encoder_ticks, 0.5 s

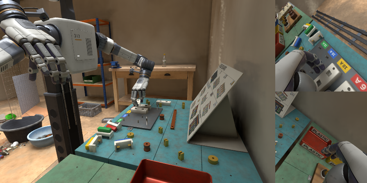R joints -7 59 43 131 70 -100 18, 385 -431 1090, 0 0 -100, 100 0 0, 96, tips 15 -12 123, 21 106 124, 4 106 125, -13 107 122, -28 104 102. L joints 53 43 -74 111 83 -59 -41, 418 60 866, 4 0 -100, 14 99 1, 46, tips 15 -16 124, 24 -77 126, 6 -78 125, -10 -40 64, -22 -39 59. Torso joints 724. Base. Camera 734 -684 1138, -38 89 -25, 92 38 -5
1968,2719,2536,3539,2843,909,2249,96,15,-12,123,21,106,124,4,106,125,-13,107,122,-28,104,102,2652,2533,1211,3305,2994,1373,1582,46,15,-16,124,24,-77,126,6,-78,125,-10,-40,64,-22,-39,59,724,0,0,2048

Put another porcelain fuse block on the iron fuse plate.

1969,2720,2535,3539,2844,909,2250,96,15,-12,123,21,106,124,4,106,125,-13,107,122,-28,104,102,2666,2633,1200,3295,3218,1159,929,46,15,-15,124,24,-77,126,6,-78,125,-10,-40,66,-22,-39,59,724,0,0,2048
